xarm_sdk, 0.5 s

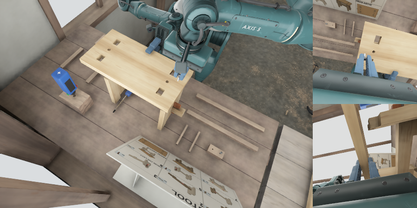R 429 -41 238, 100 -2 2, 2 -2 -100, 20. L 507 112 312, 0 -1 -100, -1 -100 1, 8. Base. Camera 835 196 750, -42 -19 -89, -51 86 6
right.set_servo_cartesian([429.5, -40.6, 237.6, -88.7, -1.0, -91.2])
right.set_gripper_position(154)
left.set_servo_cartesian([507.0, 112.2, 312.0, 179.4, 0.1, -0.4])
left.set_gripper_position(62)
base.move(0.0, 0.0, 0.0)

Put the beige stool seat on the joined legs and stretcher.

right.set_servo_cartesian([428.8, -8.5, 237.6, -87.5, -1.0, -90.7])
right.set_gripper_position(10)
left.set_servo_cartesian([506.4, 112.0, 312.2, 179.4, 0.1, -0.4])
left.set_gripper_position(1)
base.move(-0.1, 0.0, 0.0)
